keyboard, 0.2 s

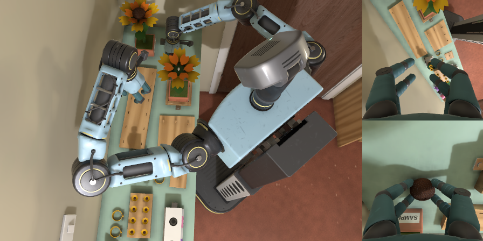R -41 1254 717, -7 100 0, -5 0 -100, 32, tips 19 -25 130, 19 24 131, -19 25 131, -19 -26 131. L -145 867 364, 0 100 0, 83 0 -55, 30, tips 19 23 131, 19 -23 131, -19 -23 131, -19 23 131. Base. Camera 1284, 0 95 30, 100 0 0

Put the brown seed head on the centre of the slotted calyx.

R> d1 r18 q2 x15 L> x1
